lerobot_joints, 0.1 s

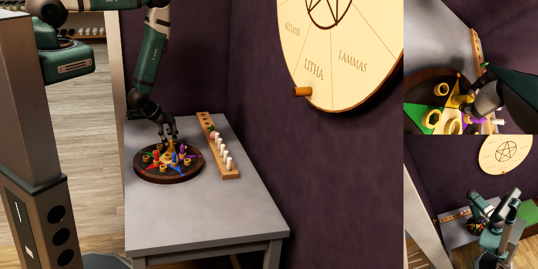R joints 21 80 121 -59 -30, 404 -139 71, -2 -32 -95, 100 4 -3, 13, tips 16 27 125, 15 67 126, 7 43 68. Torso joints 895. Base. Camera -519 -1061 782, 68 57 -46, 64 -77 1
{"j1.pos": 21.3, "j2.pos": 79.6, "j3.pos": 120.6, "j4.pos": -59.2, "j5.pos": -30.3, "grip.pos": 14, "thumb_x.pos": 16.0, "thumb_y.pos": 27.1, "thumb_z.pos": 124.6, "index_x.pos": 15.3, "index_y.pos": 66.9, "index_z.pos": 125.6, "middle_x.pos": 6.9, "middle_y.pos": 43.2, "middle_z.pos": 67.7, "t1.pos": 895.1, "forward.pos": 0.0, "left.pos": 0.0, "turn_left.pos": 0.0}

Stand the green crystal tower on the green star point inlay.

{"j1.pos": 21.3, "j2.pos": 79.5, "j3.pos": 120.8, "j4.pos": -59.2, "j5.pos": -30.3, "grip.pos": 12, "thumb_x.pos": 16.3, "thumb_y.pos": 27.1, "thumb_z.pos": 124.4, "index_x.pos": 15.5, "index_y.pos": 66.6, "index_z.pos": 125.5, "middle_x.pos": 5.9, "middle_y.pos": 43.6, "middle_z.pos": 73.1, "t1.pos": 895.2, "forward.pos": -0.3, "left.pos": 0.0, "turn_left.pos": 0.0}
